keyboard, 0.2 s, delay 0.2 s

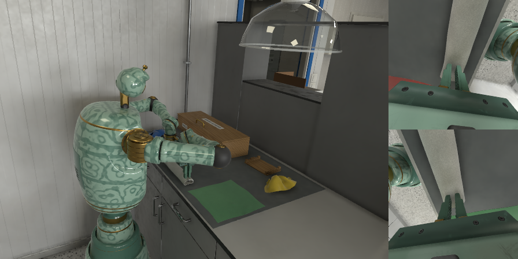R -2 703 1233, 0 100 0, 87 0 48, 10. L -105 703 1418, 1 100 -1, -87 0 -49, 10. Base. Camera 1644, 2 34 94, 100 -5 0

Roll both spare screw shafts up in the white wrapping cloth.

R> a4 s2 x1 L> a5 s2 x1
